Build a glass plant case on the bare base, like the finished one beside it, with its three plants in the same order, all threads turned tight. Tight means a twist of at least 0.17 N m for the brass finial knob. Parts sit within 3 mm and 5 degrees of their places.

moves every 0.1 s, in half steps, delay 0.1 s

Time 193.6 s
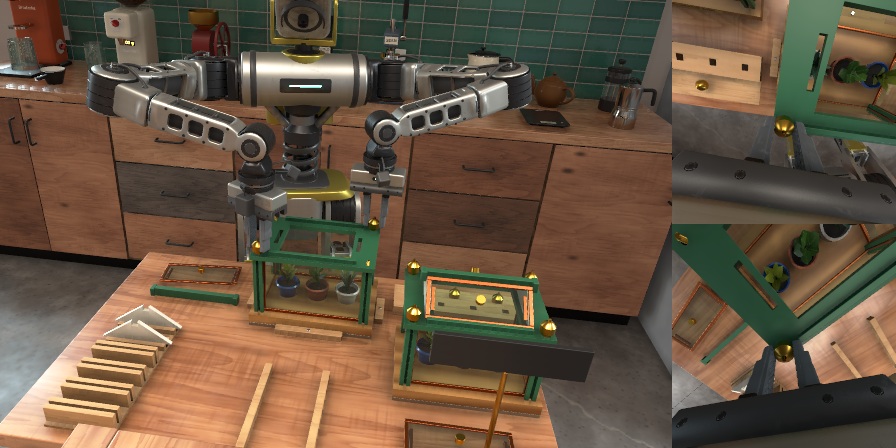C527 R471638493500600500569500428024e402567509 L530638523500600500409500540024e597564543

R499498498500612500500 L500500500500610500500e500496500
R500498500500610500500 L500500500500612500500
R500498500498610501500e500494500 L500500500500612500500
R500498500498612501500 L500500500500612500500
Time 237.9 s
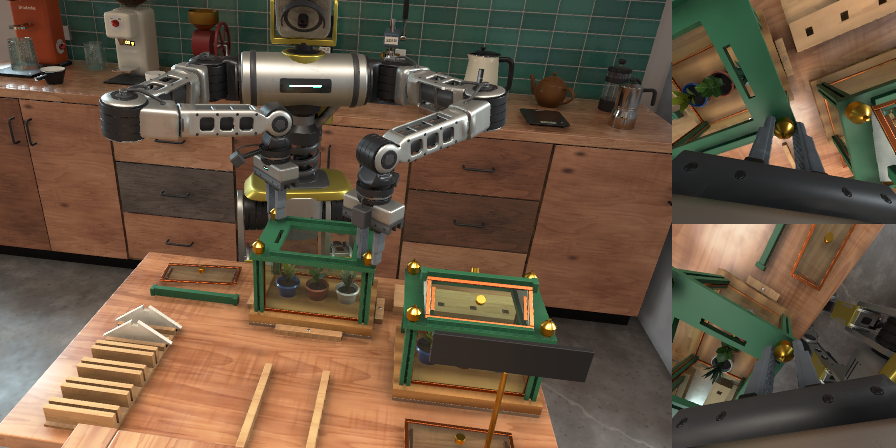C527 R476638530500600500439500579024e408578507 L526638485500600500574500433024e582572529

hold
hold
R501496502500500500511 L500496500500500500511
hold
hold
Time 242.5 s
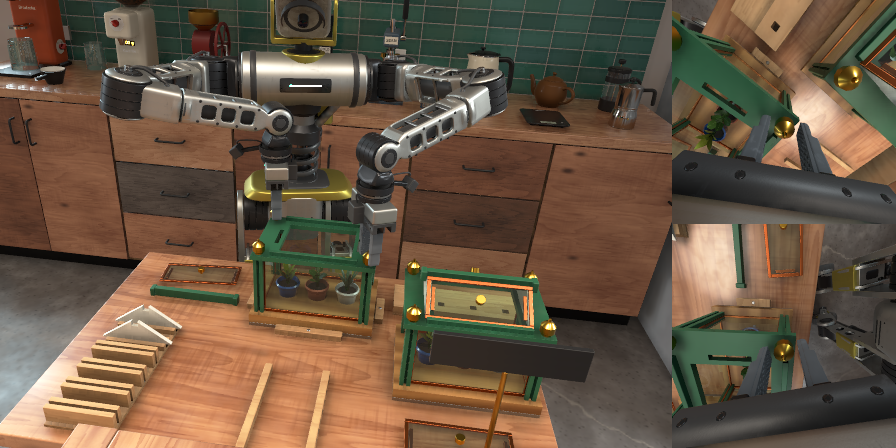C527 R476638530500600500485500599035e409567507 L526638486500600500533500406035e580565529

hold
R500500500500500500465 L500500500500500500465
hold
hold
hold
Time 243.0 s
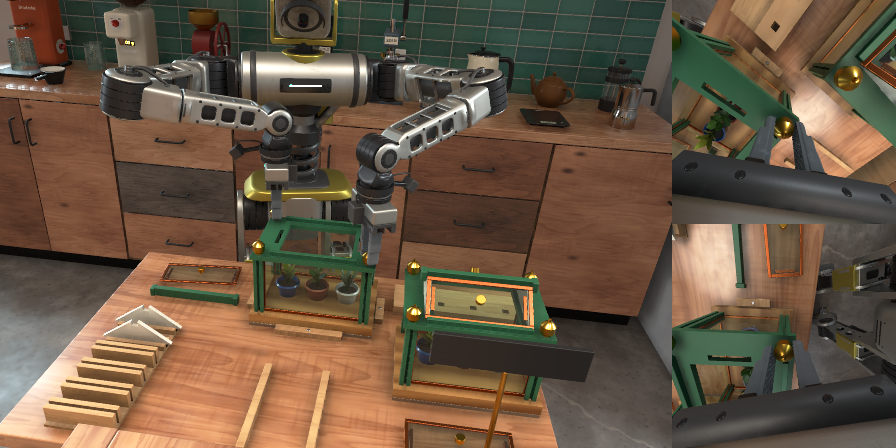C527 R476638530500600500485500599024e409567507 L526638486500600500533500406024e580565529

R500500500500524500500 L500500500500524500500
R500500500500568500500 L500500500500568500500
R500500500500600500500 L500500500500600500500e500500500
R500500500500608500500 L500500500500610500500
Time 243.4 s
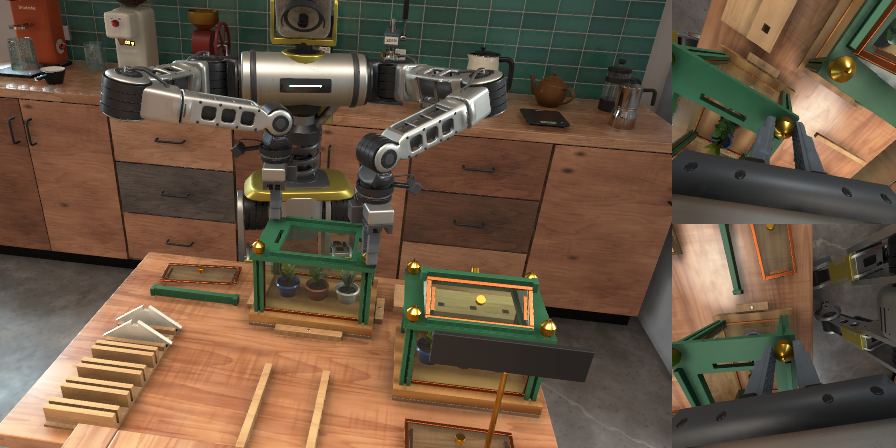C527 R476638530500600500518500598024e409568507 L526638485500600500501500400024e581565529

R500500500500610500500 L498500501500610500500
R500500500500612500500e500502500 L499500503500610500500
R500500500500612500500 L501500502500612500500
R500500500500610500500 L501500502500612500500
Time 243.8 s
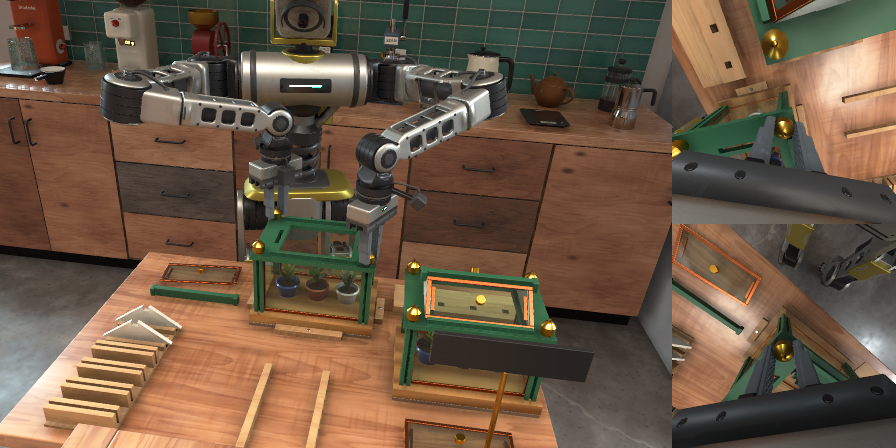C527 R476638530500600500585500553024e409569507 L526638485500600499427500431024e581566529

R500500500500610500500 L501500502502610499500
R500500500500610500500e496502499 L501500502502610499500
R500500500500612500500 L501500502502612499500
R500500500500612500500 L501500502500612500500
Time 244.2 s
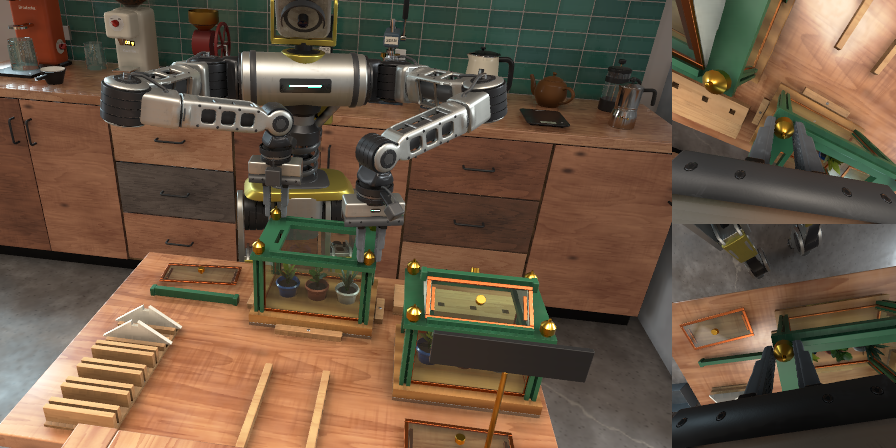C527 R476638530500600500597500475024e409570507 L525638485500600499400500507024e581568529

R500500500500610500500 L501500502500610500500e500500500
R500498500500610500500 L501500502502610499500
R500498500500612500500e503500501 L503500501502610499500
R500498500500610500500 L503500501502610499500
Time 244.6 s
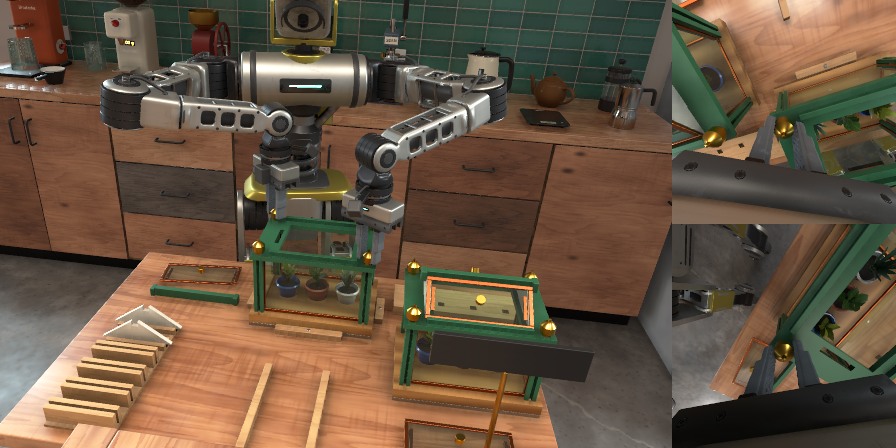C527 R476638530500600500547500412024e409572507 L525638486500600499438501578024e581569529

R501498502500610500500 L502500499500612500500
R500498500500612500500 L502500499502612499500e503500501
R500498500500610500500 L502500499502610499500
R500498500500610500500 L502500499500610500500
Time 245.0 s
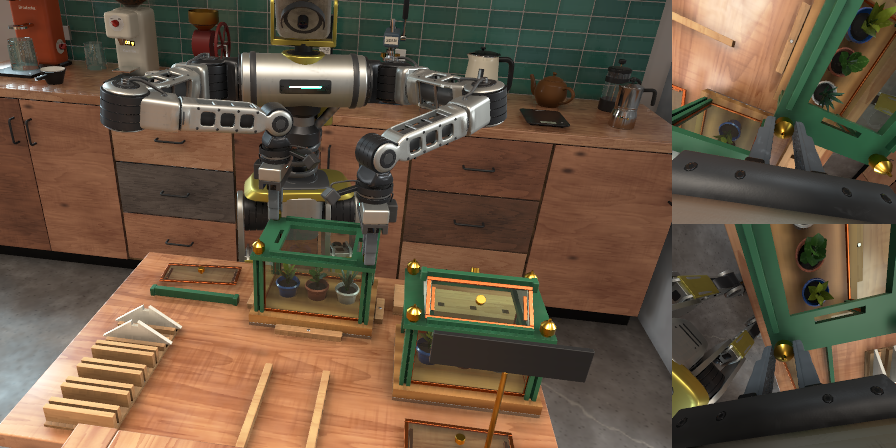C527 R476638530500600500467500406024e408573507 L525638486500600500515500599024e582569529

R500498500500612500500 L502500499500610500500
R500498500500612500500 L502500499502610499500
R500498500500610500500e502500499 L502500499502612499500
R500498500500610500500 L502500499500612500500
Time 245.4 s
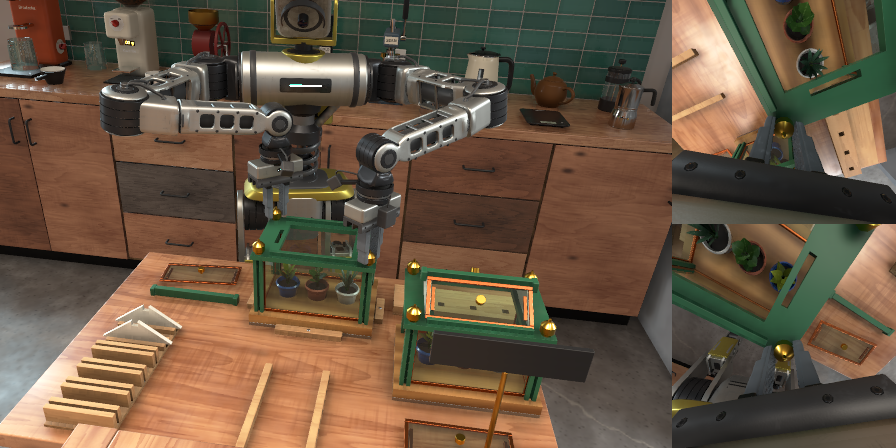C527 R476638530500600500408500461024e408575507 L526638486500600500583500556024e582571529

R500498500500610500500 L500500500500610500500e497496499
R500498500500610500500 L500498500500610500500
R500498500500612500500 L500498500500612500500
R500498500500612500500 L500498500500612500500
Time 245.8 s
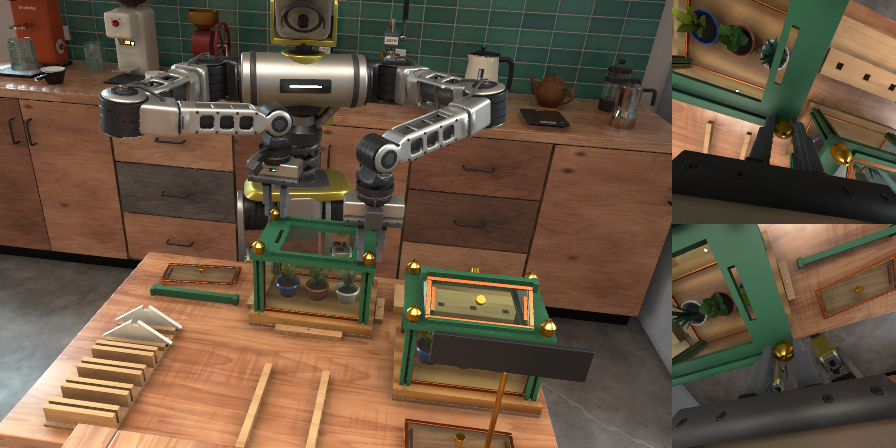C527 R476638530500600500409500540024e408577507 L526638486500600500597500477024e582571529

R500498500500586500500 L500498500500586500500
R500498500500542500500 L498498501500542500500
hold
hold
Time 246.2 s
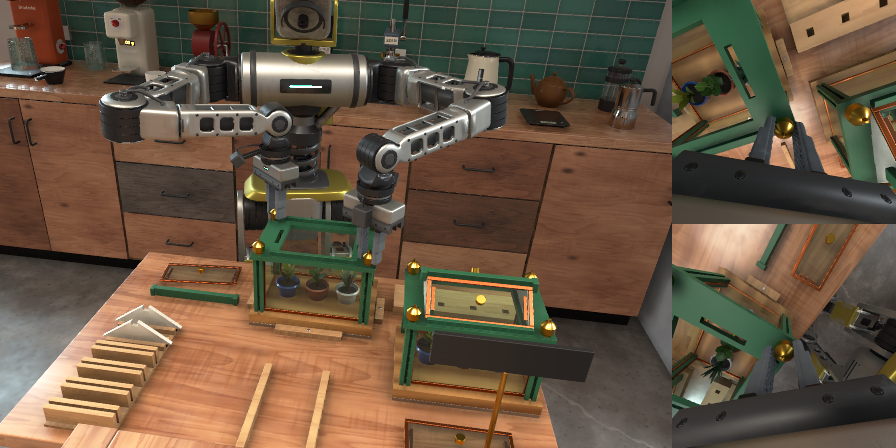C527 R476638530500600500439500579024e407578507 L526638486500600500575500433024e582571529

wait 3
R500496500 L498496501
hold
hold
R501496502500500500511 L498496501500500500512
hold
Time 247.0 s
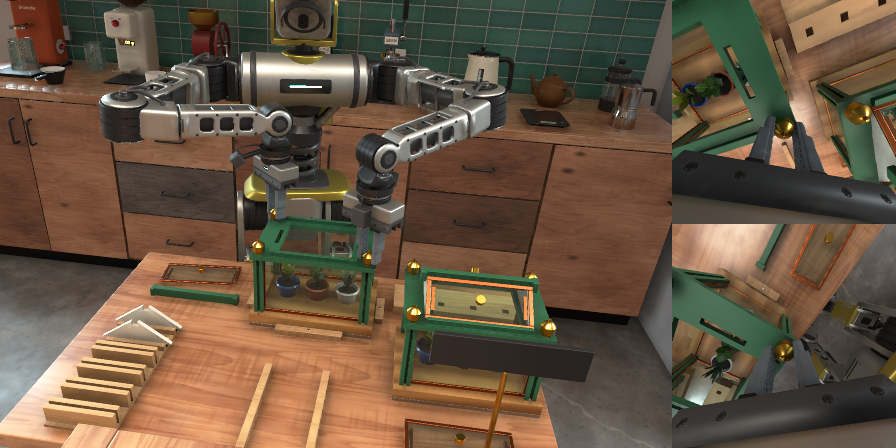C527 R476638530500600500439500579026e407578507 L525638486500600500575500434036e582571529

hold
hold
R500500500500476500500e502488499 L502502499501476502500
R500500500500432500500 L500502500500432500500
